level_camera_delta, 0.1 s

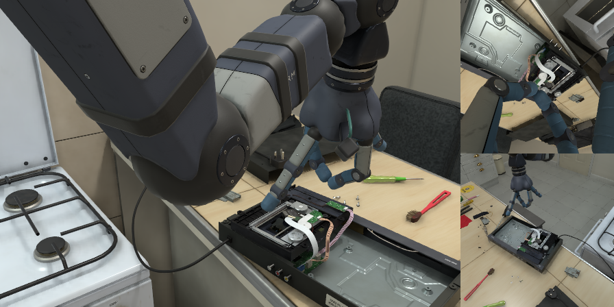R 135 282 545, -2 98 22, -59 -19 78, 0, tips 0 -11 143, 109 0 134, 0 4 141, -109 0 134. Base. Camera 482, 0 41 91, 100 0 0

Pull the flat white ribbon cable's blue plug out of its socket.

R500523500500500500506t500499501i504500497m500502501r496500497 B500500500
